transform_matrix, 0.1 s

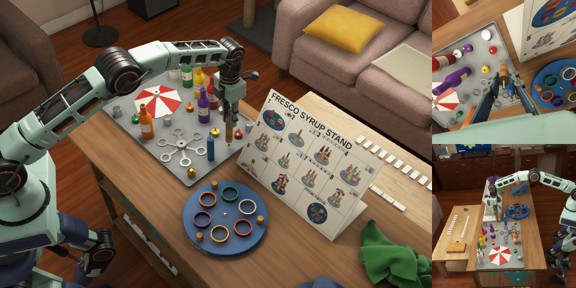R 668 228 159, 1 0 -100, 34 -94 0, 24. Base. Camera 376 -715 1184, 16 63 -76, 97 -26 -1
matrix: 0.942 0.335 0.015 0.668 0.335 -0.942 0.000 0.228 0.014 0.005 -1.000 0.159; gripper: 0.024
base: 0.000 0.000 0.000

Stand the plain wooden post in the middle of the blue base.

matrix: 0.951 0.311 0.006 0.653 0.310 -0.951 0.002 0.185 0.007 0.000 -1.000 0.170; gripper: 0.000
